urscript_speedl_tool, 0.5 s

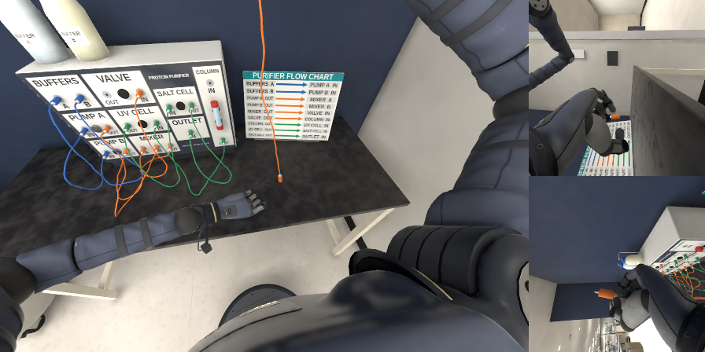R -19 -77 420, -82 -49 -29, -50 37 78, 0, tips 17 36 107, 19 52 108, 7 45 63, -10 43 56, -22 41 51. L -32 524 311, 44 51 74, -89 38 26, 21, tips 17 -22 107, 17 -72 108, 6 -44 74, -10 -40 66, -21 -39 59. Base. Head -22 52. Camera 599, 0 78 62, 100 0 0

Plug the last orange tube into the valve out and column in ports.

speedl(in_tool([-0.021, -0.004, -0.097, 0.00, 0.00, 0.00]), a=5) # right
rq_move(255) # right
set_thumb([0.000, 0.000, 0.000]) # right
set_index([0.000, 0.000, 0.000]) # right
set_middle([0.000, 0.000, 0.002]) # right
set_ring([0.000, 0.000, 0.000]) # right
set_little([0.000, 0.000, 0.000]) # right
speedl(in_tool([0.000, 0.000, 0.000, 0.00, 0.00, 0.00]), a=5) # left
rq_move(198) # left
set_thumb([0.000, 0.000, 0.000]) # left
set_index([0.000, 0.000, 0.000]) # left
set_middle([0.000, 0.000, 0.000]) # left
set_ring([0.000, 0.000, 0.000]) # left
set_little([0.000, 0.000, 0.000]) # left
set_base([0.000, 0.000, 0.000])
set_head([0.00, 0.00])
